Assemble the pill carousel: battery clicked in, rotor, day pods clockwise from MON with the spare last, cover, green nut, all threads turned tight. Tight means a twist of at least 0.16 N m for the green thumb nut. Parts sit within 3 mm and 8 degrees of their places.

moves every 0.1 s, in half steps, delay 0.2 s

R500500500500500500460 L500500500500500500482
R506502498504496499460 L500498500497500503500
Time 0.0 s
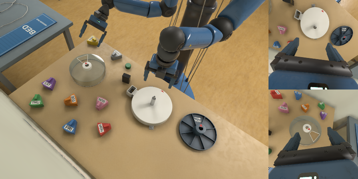C559 R450675425457562435410461522094e555644466 L536651348500600500595500469094e597617394

R516506491512490495460 L499496498494500508500
R534512484522482491500 L496494498492500512500
R554520474536470487500 L497492497491500514500
R569526466548462485468 L499496498492500509500
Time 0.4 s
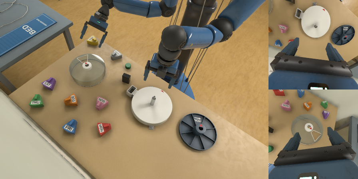C559 R453677423462568437409462514089e555644466 L536651348496600497595503469089e598619395

R577530464556458488500
R580530464560458493500 L500500500
R579528465562458498500
R577528464562458507500
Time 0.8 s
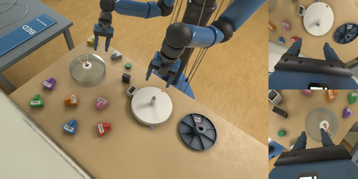C559 R469683416485590460407473474050e551644468 L536650348491599493595507469076e600621396

R575526464560458514500
R572522463558460521500
R569520460556462528500
R566518457552462534500
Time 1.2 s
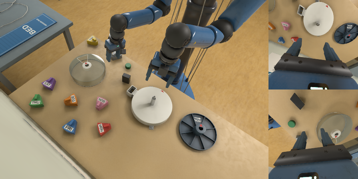C559 R486689408484599502423489437050e547644467 L536650348491599493595507469076e600621396

R565518456547462541500
R561516457538464544500
R555512457530468543500
R543508465520474535500
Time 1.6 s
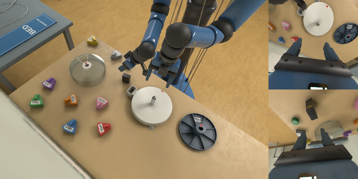C559 R500693398452582530446499416050e545644460 L536650348491599493595507469076e600621396

R528504478510484523500
R515502490505492512500
hold
R500500500
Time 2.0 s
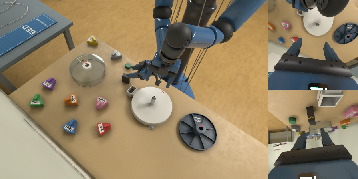C559 R509695392429563530461500408050e547643453 L536650347491599493595507469076e600621396

hold
hold
R496510501
R490528504
R486540505
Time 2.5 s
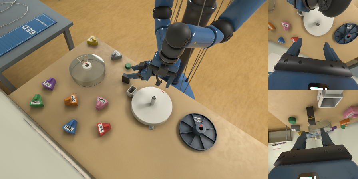C559 R509695391428563530462500408050e547643452 L536650348491599493595507469076e600621396

R483548507
R483544507
R487536506
R493526504500498500500
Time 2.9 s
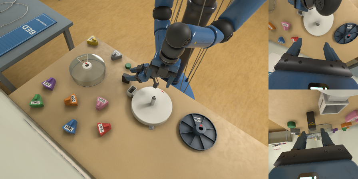C559 R506703392428563530462500408050e546643451 L536650348491599493595507469076e600621396

R496516501
R498506501
R498502501
R498500501500500500460
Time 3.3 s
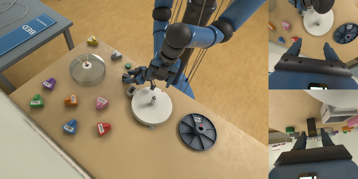C559 R504709393428563530462500407050e546643450 L536650348491599493595507469076e600621396

R500500500500500500460
R500500500500500500460
hold
R500498500500500500464
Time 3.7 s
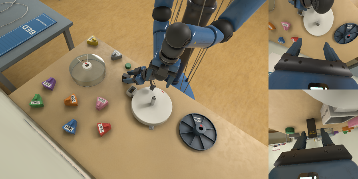C559 R503710393428563529462500407050e546643450 L536650348491599493595507469076e600621396

hold
hold
R501500502
hold
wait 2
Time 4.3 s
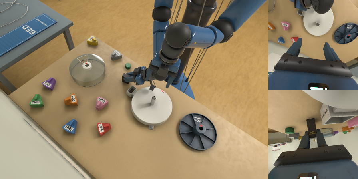C559 R503710393428563529462500407026e546643450 L536650348491599493595507469076e600621396

hold
R500494500 L510508496496496501500
R500486500 L523520490490490504500
R500472497498494501500 L544536480481480503500
R503460492498484501500 L563550471474472504500
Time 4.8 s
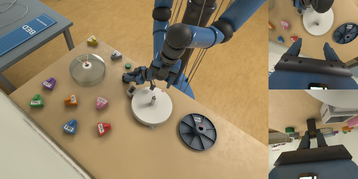C559 R503709393428563529462500407026e546643451 L537652347490599490596507471076e601622397

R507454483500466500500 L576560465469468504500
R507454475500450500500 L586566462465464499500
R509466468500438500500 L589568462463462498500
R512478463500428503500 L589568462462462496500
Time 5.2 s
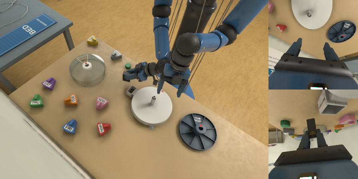C559 R504701390424564515481500402026e546644458 L552664340493595468600505492076e613632405

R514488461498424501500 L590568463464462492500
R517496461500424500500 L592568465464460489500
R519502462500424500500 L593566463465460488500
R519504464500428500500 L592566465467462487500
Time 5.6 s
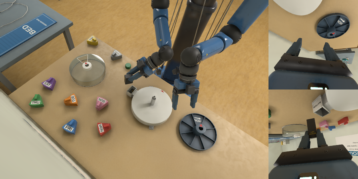C559 R507696382428563473535500406026e546644475 L572679331510582444598502520076e626640414

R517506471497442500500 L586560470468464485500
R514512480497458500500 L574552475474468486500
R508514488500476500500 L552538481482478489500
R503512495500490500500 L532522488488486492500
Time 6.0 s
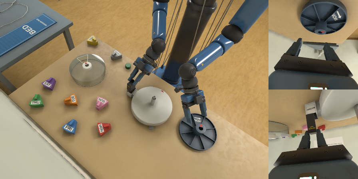C559 R511697375449563442575500434025e547642487 L592693324535564432588501547076e630641417

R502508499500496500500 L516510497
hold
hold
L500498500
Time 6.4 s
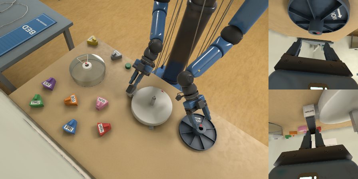C559 R512699374454563437580500440009e549642487 L598697322544557431584501554076e628640414

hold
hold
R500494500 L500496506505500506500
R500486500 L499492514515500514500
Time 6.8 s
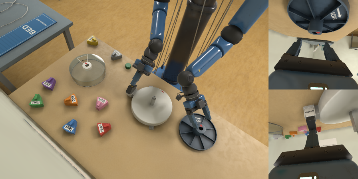C559 R512699374454563437580500440000e549642488 L598697322544557431584501554076e628640414

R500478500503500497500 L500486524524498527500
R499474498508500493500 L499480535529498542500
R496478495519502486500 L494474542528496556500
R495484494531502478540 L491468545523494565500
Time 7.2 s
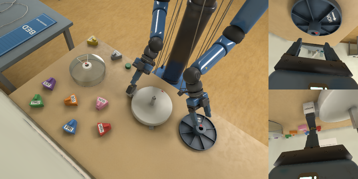C559 R512696374455565439580500440000e549642488 L597695326534572440583507555076e632641417

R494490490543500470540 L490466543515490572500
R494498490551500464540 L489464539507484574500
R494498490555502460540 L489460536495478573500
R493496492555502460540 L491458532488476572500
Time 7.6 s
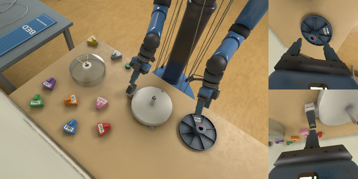C559 R511693372469586459580500440000e549644477 L596687336495588452568538563076e644644426

R493494492551500464531 L493460528483474566500
R495492494545500469500 L497464524481472557500
R497492497533502477500 L499474517485478540500
R497494500519502486500 L498484510490486525500
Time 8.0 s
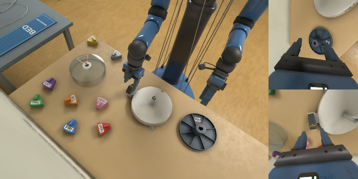C559 R509692370496600496580501440050e540643450 L594678343463571440527570567076e655643444

R499498498510500494500 L498494504494494511500
hold
R500500500500500500500 L500500500500500500500
hold
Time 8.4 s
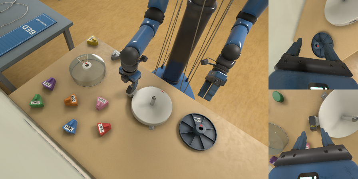C559 R509691370506599510580501440050e535639439 L594675345458560432509577563076e661641452

R500502500
R501516502
R501534504
R501544504497500500500
R503546503
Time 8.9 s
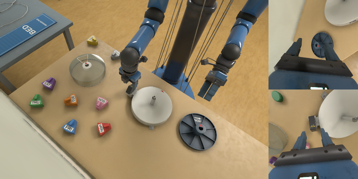C559 R509693370506599509580501440050e535640439 L594675345458560432508577563076e661641452

R501542502
R501534502
R501522502
R501512502
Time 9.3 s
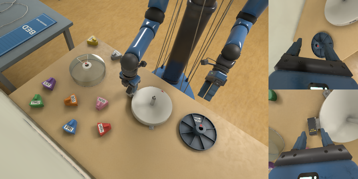C559 R509703371506599508580500440050e536640440 L594675345458560432509577563076e661641452

hold
hold
R500498500498500501460
R500500500498500501460
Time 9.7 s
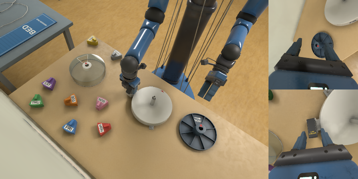C559 R510706371506599508580500440050e536640440 L594675345458560432509577563076e661641452

R500500500500500500460
R500500500500500500460
R500500500500500500470
hold
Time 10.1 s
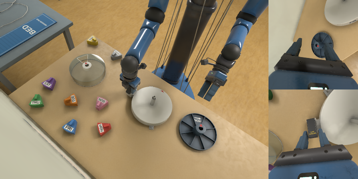C559 R510706371506600508580500440030e536640440 L594675345458560432509577563076e661641452

hold
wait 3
R500494500 L500506497503504492500
R500486500 L502514493508510482500
R500474500494500505500 L501524486513520467500
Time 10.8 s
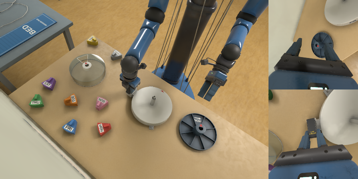C559 R510706371506600508580500440026e536640440 L594675345458560432509577563076e661641452

R501468502485500510500 L503532479517526450500
R504468505473500518500 L506538473517526437500
R504472507461500529500 L508542469516526430500
R505480509452500537500 L509540465509522425500
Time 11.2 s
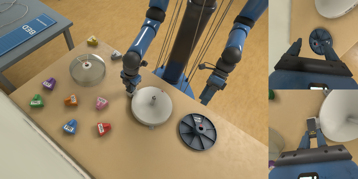C559 R510701371501600502580500440026e538641445 L594680342467576444536565567076e655644443

R504488507448500541500 L511536464498516425500
R502498506445500540500 L511534461489512427500
R502504506446498539500 L510532457482508431500
R504508507455498534500 L507528457473504442500
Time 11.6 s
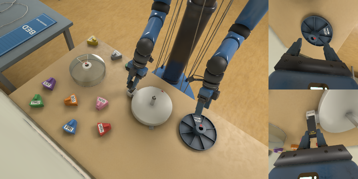C559 R511697373476592469580500439026e547644468 L596690334505587451574529561076e642644425

R505512506464498526500 L504522462469502453500
R505510503479498516500 L502514472475502469500
R504506502490500506500 L501508483483502483500
R503502500 L502504493491500492500
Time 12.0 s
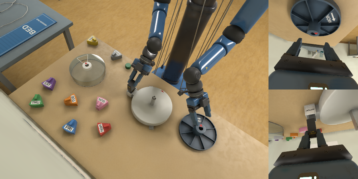C559 R511698374455567440580500440026e549642486 L598696324540566436583502555076e631641416

R501502502498500501500
hold
hold
hold
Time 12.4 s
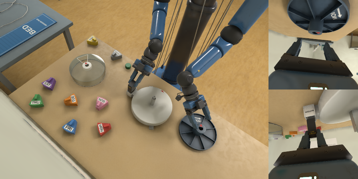C559 R512699374454562437580500440026e549642488 L598697322545557431584500555076e628640414

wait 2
R501500502
R501504502 L500500500
R500508500
R500508500
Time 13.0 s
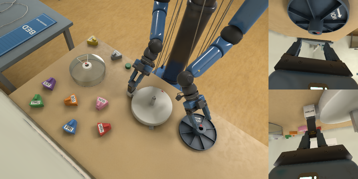C559 R512700374453562437580500440026e549642488 L598697322545557431584500555076e628640414

R500510500
R500510500
R500510500501500502500
R500508500
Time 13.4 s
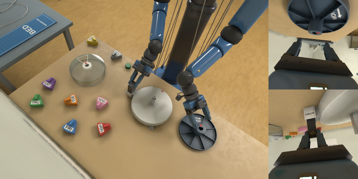C559 R512701374453562437580500440026e549642487 L598697322545557431584500555076e628640414

R500508500
R498510501
R498510501
R498512501
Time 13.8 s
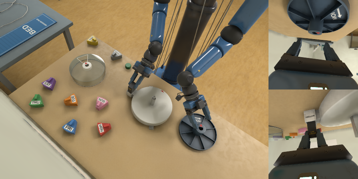C559 R512704374453562437580500440026e548642486 L598697322545557431584500555076e628640414

R498512501
R500512500
R498514501
R497516500
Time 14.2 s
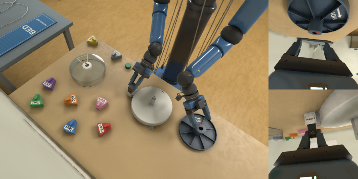C559 R512705374453562437580500440026e548642486 L598697322545557431584500555076e628640414

R497518500
R498514501
hold
hold
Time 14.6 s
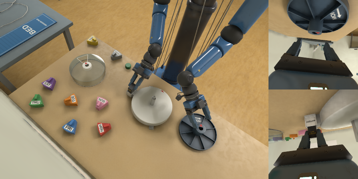C559 R512707374453562437580500440026e548642485 L598697322545557431584500555076e628640414

R500500500500500500500
hold
hold
hold
